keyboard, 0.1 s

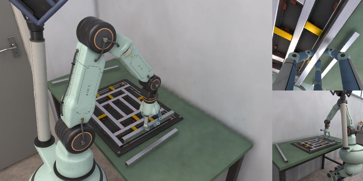R 42 795 878, 0 100 0, 60 0 -80, 28, tips 0 -18 147, 20 13 146, -20 13 147. Base. Camera 844, -2 56 83, 100 3 0

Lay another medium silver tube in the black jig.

> x15
